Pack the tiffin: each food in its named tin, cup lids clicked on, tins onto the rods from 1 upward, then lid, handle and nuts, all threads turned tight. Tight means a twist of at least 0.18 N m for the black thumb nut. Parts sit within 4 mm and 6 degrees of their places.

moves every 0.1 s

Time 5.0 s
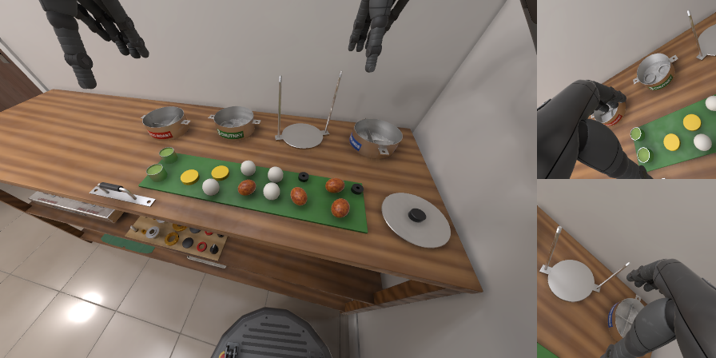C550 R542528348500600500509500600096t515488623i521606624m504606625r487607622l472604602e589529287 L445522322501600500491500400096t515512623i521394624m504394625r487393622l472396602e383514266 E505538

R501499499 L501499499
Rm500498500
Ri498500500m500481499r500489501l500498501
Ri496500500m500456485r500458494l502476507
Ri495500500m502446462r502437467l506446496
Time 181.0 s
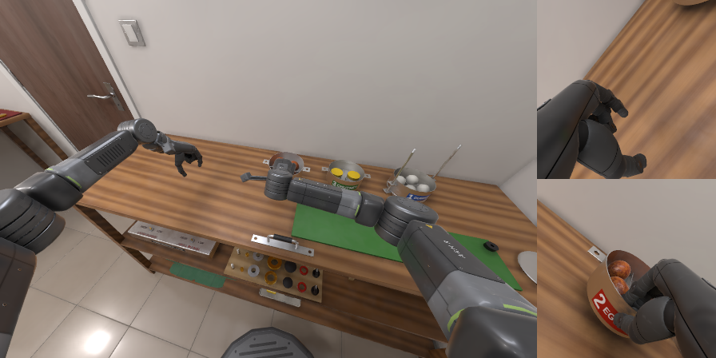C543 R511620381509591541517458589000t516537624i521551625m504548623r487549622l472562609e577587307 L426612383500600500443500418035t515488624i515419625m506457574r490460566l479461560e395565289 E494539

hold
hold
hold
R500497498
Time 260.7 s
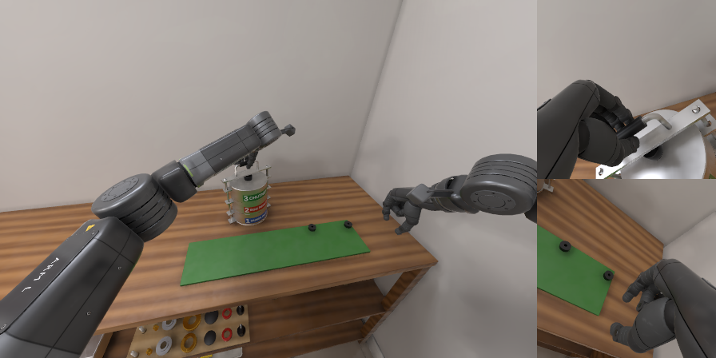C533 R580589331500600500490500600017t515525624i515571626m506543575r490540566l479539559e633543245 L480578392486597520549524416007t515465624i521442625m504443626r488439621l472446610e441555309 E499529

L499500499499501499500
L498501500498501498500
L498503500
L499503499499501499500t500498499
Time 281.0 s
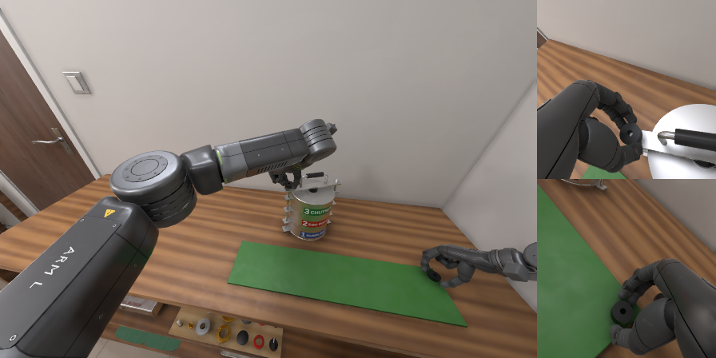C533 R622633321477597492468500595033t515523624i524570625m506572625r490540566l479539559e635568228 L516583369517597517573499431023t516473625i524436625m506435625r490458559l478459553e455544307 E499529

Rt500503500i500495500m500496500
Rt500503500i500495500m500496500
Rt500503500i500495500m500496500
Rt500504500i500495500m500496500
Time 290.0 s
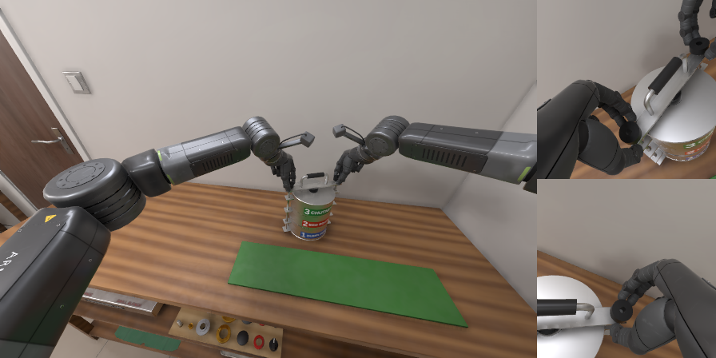C533 R559584378477597504518501598030t515523624i523568624m507570625r490543556l478542551e607531284 L516584369523597495482499402029t515476624i524432626m507431625r490459563l479460557e430547307 E499529

R499498501501461501500 L499498498500461499500t500499500i500497500m500499500r500500502l500500501
R499500501500463500500i500500501 L500499497500462500500t500501500
R499499501500462500500i500500501e493519514 L500498497500462500500t500501500l500500502
R499500500500462500500i500502501r500498502l500499501e484507516 L500499497500462500500r500501501
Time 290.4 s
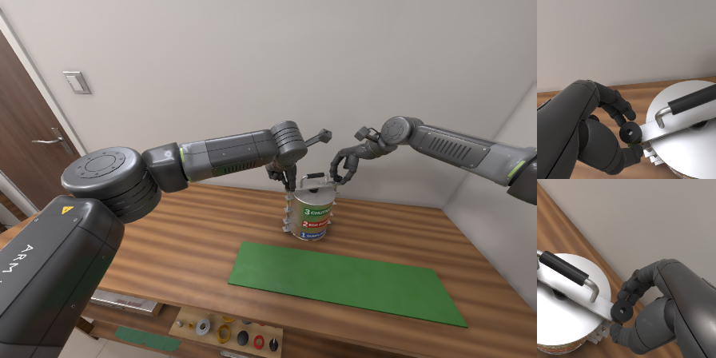C533 R560584378477597490463501593030t515523624i524568625m507570625r490543556l478542551e608539287 L516584368523597509537499407031t515476624i524430626m507430625r490459565l478460559e439542307 E499529

R498499500500461500500i500502500r500499504l501498505e472499522 L500498497500461500500i499500499r500501501
R497498500501462500500r500499503l500499504e463496526 L500499497500463500500
R496497499502475501500r500500502l500500502 L499499498500476500500r500500501
Rr500500502l500500502
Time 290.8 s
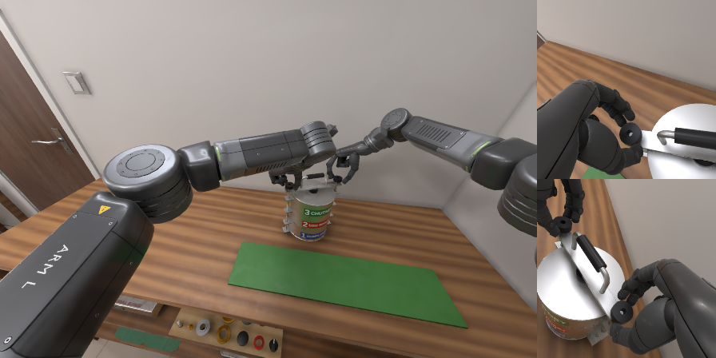C533 R559584378483597482427500569031t515523624i524570625m507570625r490541560l478541555e596538295 L516584368517597518573500431031t515476624i523430625m507430625r490460566l478460559e455541306 E499529

hold
Rr500500502 Ll501501500
Rt500501500i500498500m500498500r500499505l501499503e496496502 Lt500498500i500501500m500502500
R499498499500504499500t500504500i500496500m500496500 L500499499500504500500t500496500i500504500m500504500
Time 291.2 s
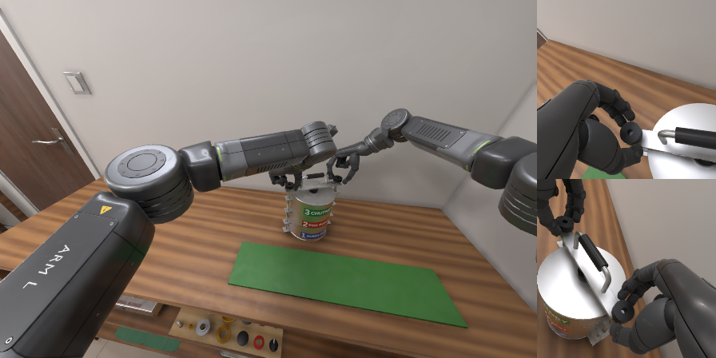C533 R559584378483597483428500569030t515524624i524569625m507569625r490541564l478540558e596538295 L516584368517597517572500431029t515475624i523430625m507431625r490460566l479461559e455541306 E499529

R499496499500511499500 L499499499500511500500
R500497498500525500500t500509498i499496499m499496498r499500500 L498499499499525500500i501500500m500501500
R500498497500538500500t501519494i499491497m499491496r500500497l500500498 L498499500499538500500t501488497i500504499m499506498r500500498l500499499
R499498497500541500500t502522493i499490497m499490496l501500497 L498499500500541499500t501486496i499505499m499507497r500500497l500500497
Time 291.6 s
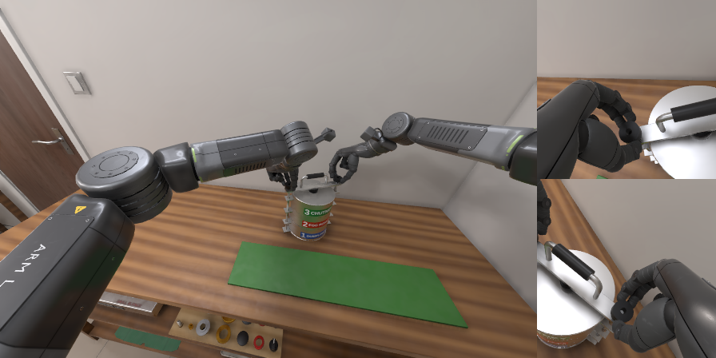C533 R559584378478597490462501592021t514529623i524566625m506565624r490540564l479539558e601529288 L516584368522597508538499407022t516471624i524434625m506434625r490460565l479461559e444542307 E499529

R499498498500535500500t503520494i499489497m500490497r500500497 L498498500501534499500t500491497i499503499m500505498r500500497l501500497e470507501
R499497498501529500500r500500497l501501498 L499498501500529499500i499503499m500505498r500500497l501500497
R500498498500527500500t504519495i498491498m500491497r500500497l500500498e486475492 L499498501500527499500t499490497i500504499m500506498r500500497
R499498497500527500500t503514496i498494498m500494497r500500497l500500498e492487497 L499498500500527499500t500488497r500500497l500500498e486506499
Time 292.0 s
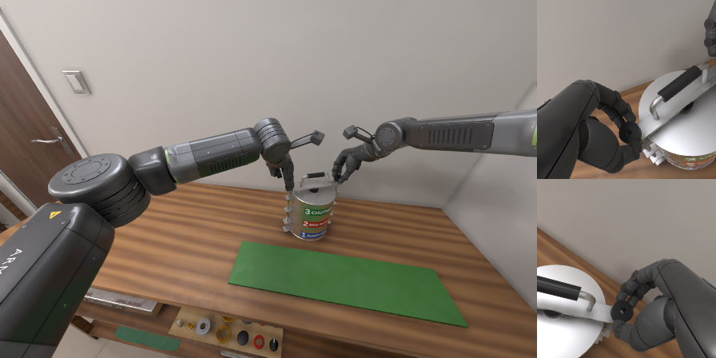C533 R560584378476597501505500600021t515529624i524565625m506565625r490540561l479540555e598515282 L516584368524597498494499400022t516471624i524434625m506434625r490460561l479461555e434545307 E499529

R499498497500529500500t502507498i499496499m500496499r500500497l500500498e497497500 L500498500500528500500t500485496i499505499m500507498r500500497l500500498
R499499498500530500500t502503499i499498499m500498499l500501498e498503504 L500498500500529500500t500487497i499504499m500506498l500500498
R499498498500530500500r500501498l500501498e497507508 L500498500500530500500t500486496i499505499m500507498r500499497l500499498
R498498498500533500500t501504499i499496499m500497499e497514513 L500498500500532500500t500489497i500503499m500506498
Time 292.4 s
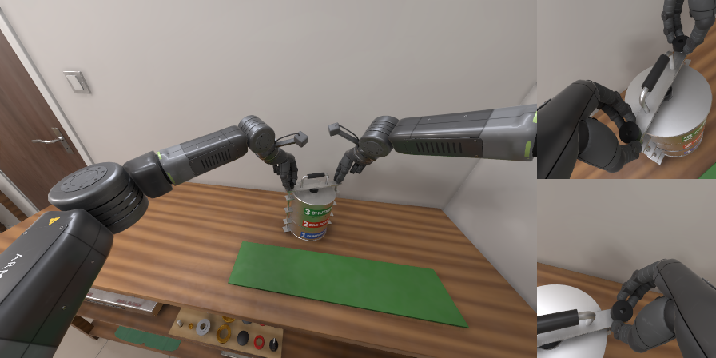C533 R560584378479597511546500589023t515528624i524566625m506566625r490541558l478541552e597515283 L516584368521597487453498412021t515471624i523435625m506435625r491460558l479460552e431549308 E499529

R498498498500537500500t501509498i499494499m500495499r500501499l500501499e496524520 L500499500500536499500l500499499
R498498498500539500500t502514497i499492498m500493498r499501499e496536526 L501498500501539499500t499492498i500502500m501504499r499499499l500499499
R499498498501529500500t502514496l500501499e496531521 L501498499501529499500
Rt503512497r500501499 L501499498501514500500t499491498r499499499l500499499
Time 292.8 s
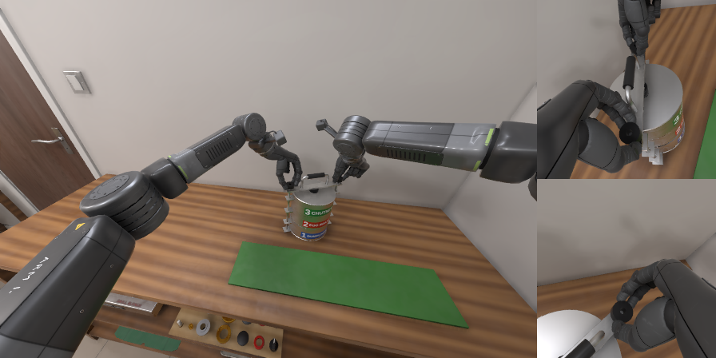C533 R559584377486597520581500559021t515529624i524565625m506565625r490542557l478542551e596527291 L517584368514597479419500441022t515472624i524435625m506435625r490459557l478459551e438554308 E499529

R500498498500503500500t502510498i499495499m500496499r500501499 Lr500498499
Rt502507498i499496499m500497499r500501499 Lt500492498i500500499m500503499
Rt501505499i499498499m500498499 Lt500493499m500503499
R500498499500496500500t500502500i500499500m500499500 L500498498500496500500t500497499i500501500m500501499r500501500
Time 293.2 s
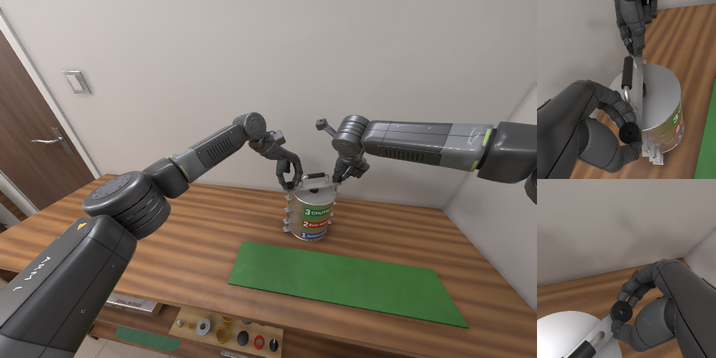C533 R559584377486597520581500559023t515528624i523566625m506565625r490543556l478542551e596527291 L517584368514597480419500442023t514473624i524434624m506435625r490457556l478458551e439554309 E499529

R500498499500491500500t500501500i501500500m500500499 L499498498500491500500t500501500i500500501m501500500
R500498500500480500500t500499500i500501500m500501500 L499499498500480501500i500499501m500499500
R500499500500468500500i500502500m500502500e525513488 L498499498500468501500t501501500i500498500m500498500
R501499500500461500500t499498500i500503500m500503500e526512485 L498499497500461500500t501502500i500497500m500498500
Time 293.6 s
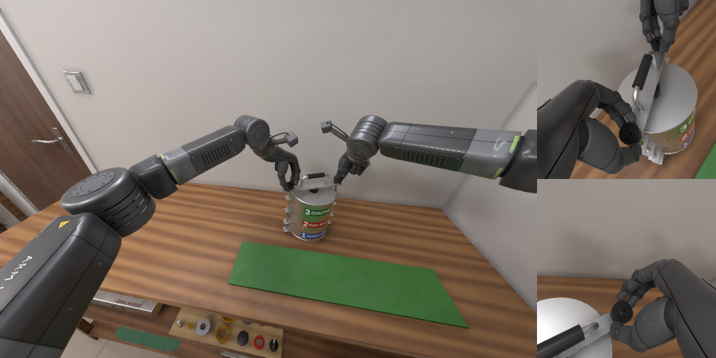C533 R559584378480597513555500583026t516526624i524568625m506567625r490543556l478542551e602530288 L516584368519597486444499417027t514475624i524433625m507432625r490458556l478458551e433552308 E499529

R501499500500459500500i500502500e519505486 L498499497500459500500i500498500m500498500
R500498501500460501500m500502500r500499502l500499501e513504490 L498500497500460500500e503490499
R499498501500461501500t500499500r500499504l500498504 L498499498500461500500e512499501
R499499501500462500500m500501500l501497504 L499500498500461500500i500499500m500499500r500500503l500500502
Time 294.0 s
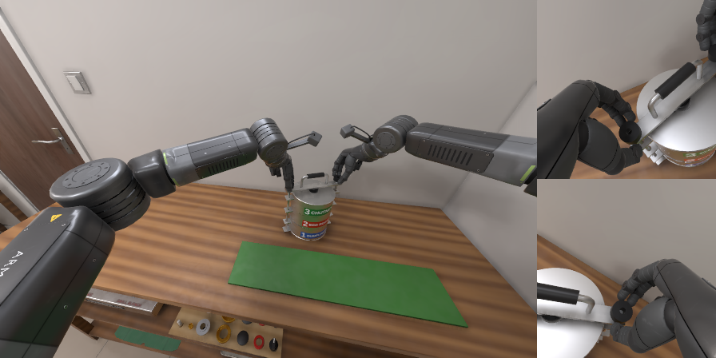C533 R559583378476597499500501600030t515525624i524569625m506569625r490542559l478540554e609533284 L516584368524597499499499400030t515476624i524432625m507431625r490458556l478458551e433547308 E499529

R499499501501463500500i500501500r500499506l501499505 L500499498500462500500r500501504l500500503
R499499501500462500500e490514514 L500498497500462500500r500501503l500501502
R499500500500461500500r500499505l500500503e480504518 L500498496500462500500r500501505l501502505
R497499500500460500500r500500502e468497523 L499498497500461500500l500501503
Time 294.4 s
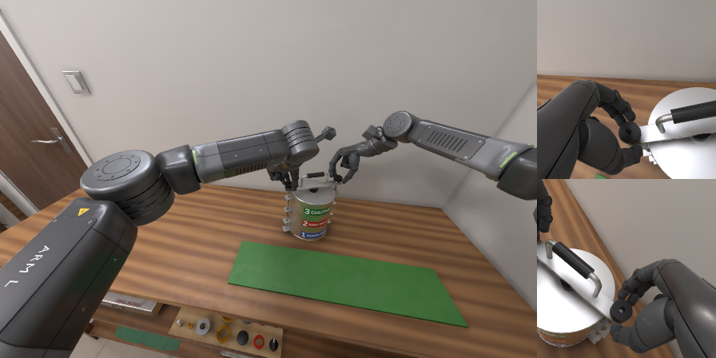C533 R560584378480597486447501584030t515524624i524570625m506570625r490540565l478539558e605539289 L516583368521597512553499415030t515476624i524431625m507430625r490460562l478460556e445544308 E499529

R496498499501465500500r500500502l500500502e464495525 L499499497500465500500i500499500r500500504l500500503
R496496499502480501500e477497515 L499499498500480500500r500500502l500500502
Lr500500502
L499499498
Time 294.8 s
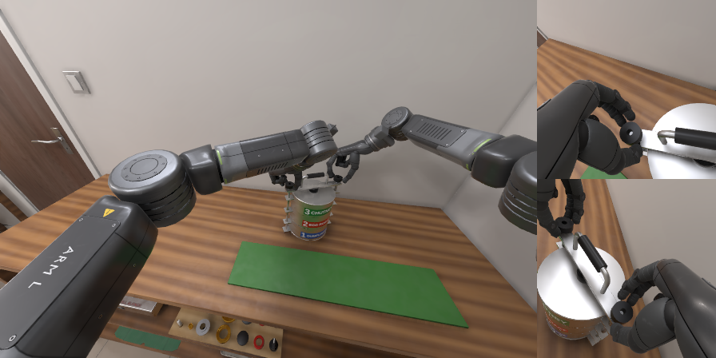C533 R559583378483597482427500568030t515524624i524570625m506570625r490540566l478539560e596537295 L516583368517597517573499431031t515476624i524430625m507430625r490460565l478460558e455543306 E499529

Lr500500501l501500501
hold
Ll500501501
R499500499 Ll500501501
hold
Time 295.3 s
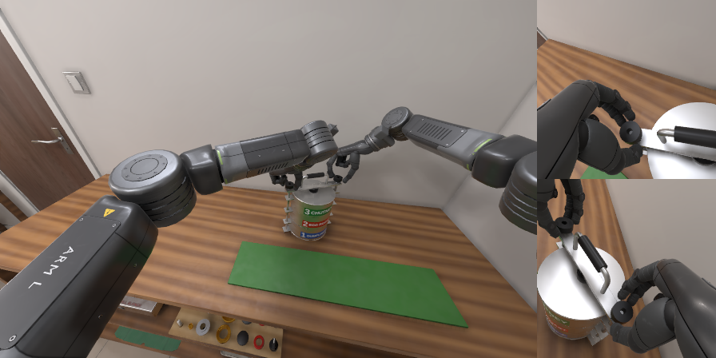C533 R559584378483597482427500569030t515524624i524570625m506570625r490540566l478539560e596537295 L516583368517597517573499431031t515476624i524430625m507430625r490460566l478461559e455543307 E499529

hold
R499499499500504500500t500501500i500499500 L498499499500505500500t500499500i500501500m500501500
R499499499500512500500 L498499500500512500500i499500500
R500499498500526499500t501512498i499494499m500495499r500500499l501500499 L497499501500526500500t501488497i499506499m499506498r500500499l500500499
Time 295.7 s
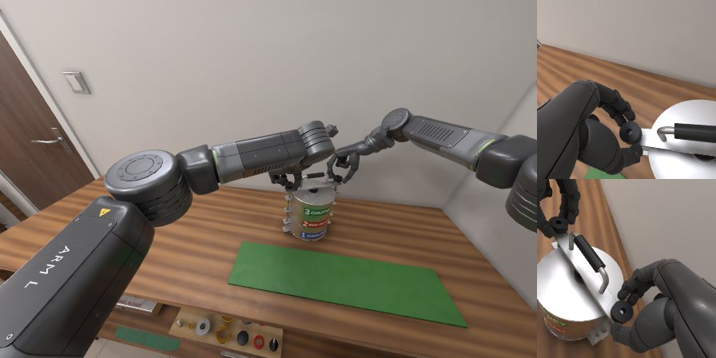C533 R559584378482597484433500574030t515525624i524569625m506570625r490540566l478539560e598536293 L516584368518597516567499425030t515475624i523430625m507431625r490460566l479461560e452543307 E499529

R500498497500539499500t500502500i500498500m500499500r500499500l501500500 L497499501500539499500t500499500i500502500m500502500r500500501l501500500e459502503
R499498496500541500500t500506499i500498500m500498500r500500499 L497499500500540499500t501494499i500502499m500503499r499500500
R497498497501533500500t502516495i499492498m500494498r500500498l500500498 L497498500500533500500t501481494i499508498m500509497r500500498l500499498
R498498499501528500500t504526490i498487496m499488495r500500497 L498499501500529500500t502468487i498515495m499515494r500500497l500500497
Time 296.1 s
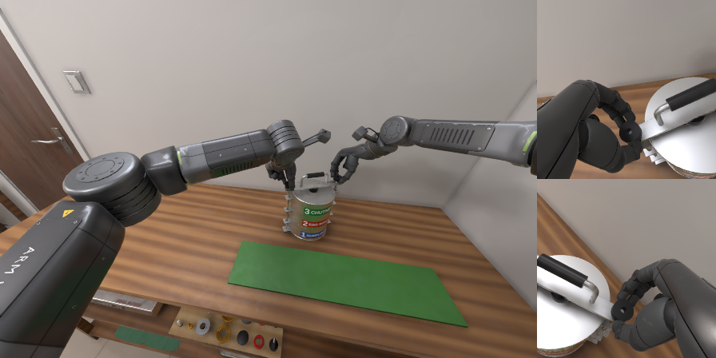C533 R559584378477597495480500598023t513529624i524566625m506567625r490540565l479539559e601521284 L516584368523597504519499402023t517471624i523433625m506433625r490460565l479461559e437545308 E499529

R500498499500527500500t505522492i499489497m499490496r500500497l501500497e483473494 L499498502500527499500r500500497l501500497
R499498499500527500500t505520494r500500497e490486497 L499498501500527499500t501472489i499514496r500500497l501499498e486506499
R499498499500528500500t504518494m500492497r500500497l501501498e497497500 L499498501500527499500t500475491i499512497m500512496r500500497l501499498
R499498499500529500500t503516495i498492498m500494498r500500497l500500498e498503504 L499498501500528499500t500479493i499510498m500510497r500500497l500500498
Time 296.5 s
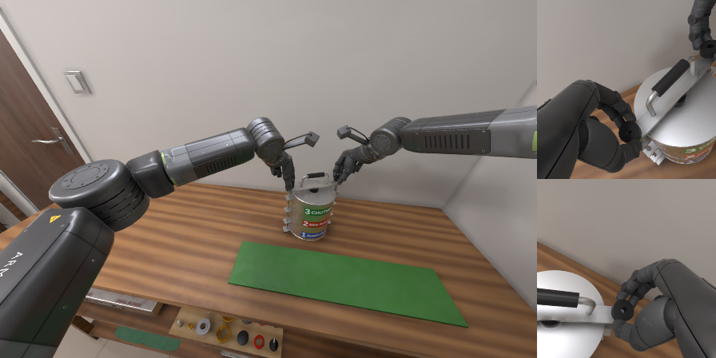C533 R559584378476597504520500598021t514530624i524566625m506566624r490540561l479540556e597514282 L516584368523597494479499402021t516470624i523435625m506434624r490460561l479460555e431548308 E499529

R499498499500530500500t503512497i498494499m500496499r500500497l500500498e498507507 L499499501500529500500t499483494i499507498m500508497r500500497l500500498e498509501
R498498499500532500500t503510498i499495499m500497500l500500498e497512512 L499499501500531500500t499489497i500504499m500505498l500500498e504507501
R498499499500536500500t503508499i499496499m500498500r500501498l500501498e497522518 L500499501500536500500t498495499i500501500m500502499r500499497l500499498
R498499499500539500500t503506499i499497499m500498500l500501498e496535525 L501499501500539499500t498496499i500501500
